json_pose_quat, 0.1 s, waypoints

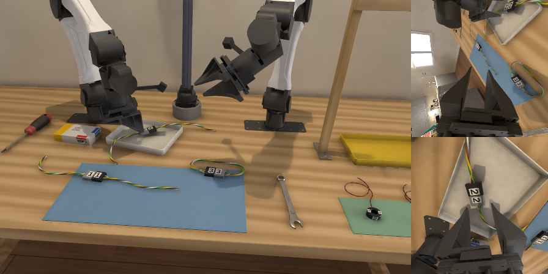R 162 -125 37, -4 9 -100, 90 45 0, 48. L 267 77 212, 19 -79 -58, -17 56 -81, 34. Camera 979 134 502, -85 -6 -52, -7 100 1
{"right": {"position": [0.162, -0.125, 0.037], "rotation": [0.039, -0.526, -0.849, -0.026], "gripper": 0.048}, "left": {"position": [0.267, 0.077, 0.212], "rotation": [0.046, -0.121, 0.881, -0.456], "gripper": 0.034}}

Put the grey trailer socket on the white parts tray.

{"right": {"position": [0.164, -0.124, 0.067], "rotation": [0.041, -0.527, -0.849, -0.020]}, "left": {"position": [0.268, 0.076, 0.212], "rotation": [0.052, -0.121, 0.883, -0.451]}}
